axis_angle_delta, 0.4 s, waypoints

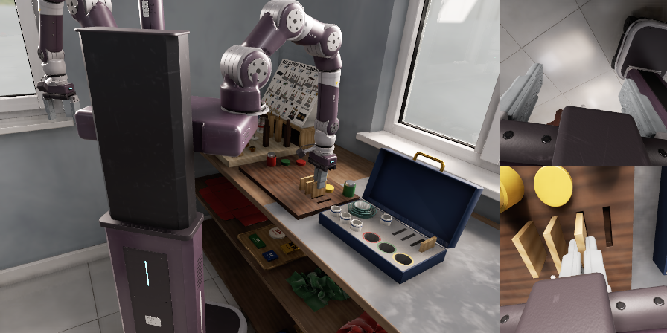R 301 -412 70, 0 0 -100, -74 -67 0, 7. L 204 516 258, 0 0 -100, 0 -100 0, 94. Base. Camera -825 -400 645, 89 19 -42, 22 -97 3

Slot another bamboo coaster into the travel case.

right position: -3.3 -4.0 6.1; rotation: 0.11 0.20 0.97 0.8; gripper: 0.0
left position: -0.1 0.0 0.0; rotation: -0.17 -0.98 -0.09 0.1
base: 0.0 0.0 0.0
